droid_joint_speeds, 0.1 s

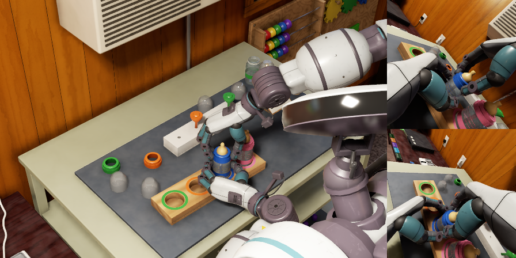R joints 144 62 -129 125 70 -35 31, 632 -194 122, -2 1 -100, 77 64 -1, 42, tips 22 25 153, 30 88 155, 6 89 154. L joints 55 10 -72 112 -50 -86 153, 627 -192 74, 79 -57 -23, -58 -81 0, 45, tips 21 -25 153, 29 -90 154, 5 -91 155. Torso joints 387. Base. Camera -217 691 1269, 56 -51 -66, -67 -74 1

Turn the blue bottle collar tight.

[-0.43, 0.01, 0.47, 0.27, -1.02, -0.86, 1.78, 0.77, 0.000, 0.000, 0.000, 0.000, 0.000, 0.000, 0.000, 0.000, 0.000, 0.00, 0.01, -0.01, 0.01, 0.00, 0.00, 0.01, 0.75, 0.000, 0.000, 0.000, 0.000, 0.000, 0.000, 0.000, 0.000, 0.000, 0.003, 0.000, 0.000, 0.00]
